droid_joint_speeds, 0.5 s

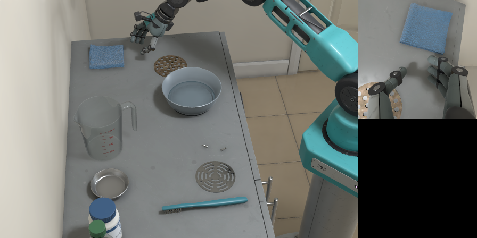R joints 96 63 62 -30 27 41, 88 -715 47, 41 -41 -82, -47 -86 19, 35, tips 0 -26 122, 19 24 123, 0 24 123, -19 24 123. Camera 1166 346 1248, -54 -45 -72, -64 77 -1

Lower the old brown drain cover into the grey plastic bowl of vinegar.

[-0.03, -0.15, 0.36, 0.06, -0.19, -0.10, 0.67, 0.000, 0.000, 0.000, 0.000, 0.000, 0.000, 0.000, 0.000, 0.000, 0.000, 0.000, 0.000]
